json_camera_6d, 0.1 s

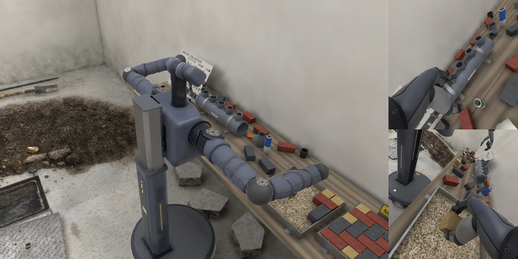R 427 279 1362, -2 82 57, -50 -50 70, 42, tips 16 16 124, 25 73 125, 7 74 126, -10 43 56, -22 42 51. L 16 -255 1906, -2 83 56, -98 10 -17, 54, tips 15 -13 125, 24 -81 126, 6 -81 125, -10 -40 66, -22 -39 59. Base. Camera 1875, 2 -83 -56
{"right": {"position": [0.427, 0.279, 1.362], "rotation": [-0.864, 0.271, -0.423, -0.502, -0.501, 0.705], "gripper": 0.042, "thumb": [0.016, 0.016, 0.124], "index": [0.025, 0.073, 0.125], "middle": [0.007, 0.074, 0.126], "ring": [-0.010, 0.043, 0.056], "little": [-0.022, 0.042, 0.051]}, "left": {"position": [0.016, -0.255, 1.906], "rotation": [0.195, 0.557, -0.808, -0.981, 0.096, -0.170], "gripper": 0.054, "thumb": [0.015, -0.013, 0.125], "index": [0.024, -0.081, 0.126], "middle": [0.006, -0.081, 0.125], "ring": [-0.010, -0.040, 0.066], "little": [-0.022, -0.039, 0.059]}, "base": [0.000, 0.000, 0.000]}

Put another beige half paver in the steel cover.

{"right": {"position": [0.451, 0.306, 1.323], "rotation": [-0.856, 0.281, -0.435, -0.517, -0.489, 0.702], "gripper": 0.027, "thumb": [0.019, 0.053, 0.113], "index": [0.022, 0.054, 0.121], "middle": [0.006, 0.055, 0.119], "ring": [-0.010, 0.043, 0.055], "little": [-0.021, 0.042, 0.051]}, "left": {"position": [0.016, -0.255, 1.907], "rotation": [0.195, 0.557, -0.808, -0.981, 0.096, -0.170], "gripper": 0.053, "thumb": [0.015, -0.013, 0.125], "index": [0.024, -0.081, 0.126], "middle": [0.007, -0.082, 0.125], "ring": [-0.010, -0.040, 0.066], "little": [-0.022, -0.040, 0.058]}, "base": [0.000, 0.000, 0.000]}
